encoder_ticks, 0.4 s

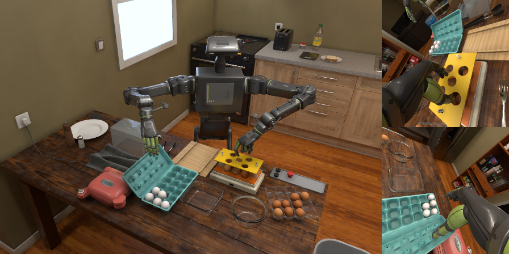R joints 78 69 -61 98 -98 71 -169, 523 -351 1056, 0 1 -100, 95 30 0, 96, tips 15 -12 123, 21 106 124, 4 106 125, -13 107 122, -28 104 102. L joints 101 53 -111 115 102 -38 -21, 424 114 951, 4 -3 -100, -27 96 -3, 53, tips 15 -12 125, 23 -79 125, 7 -81 126, -10 -41 66, -21 -39 60. Torso joints 421. Base. Camera 1745 -165 1910, -86 0 -52, -1 100 1
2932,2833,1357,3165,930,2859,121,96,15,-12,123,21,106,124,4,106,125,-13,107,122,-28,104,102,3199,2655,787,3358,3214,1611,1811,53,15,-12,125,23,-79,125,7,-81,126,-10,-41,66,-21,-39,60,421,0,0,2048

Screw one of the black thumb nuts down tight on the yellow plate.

2931,2833,1356,3164,930,2859,121,96,15,-12,123,21,106,124,4,106,125,-13,107,122,-28,104,102,3260,2741,714,3451,3015,1634,2111,38,15,-20,125,23,-72,125,7,-73,126,-10,-41,66,-21,-39,60,421,0,0,2048
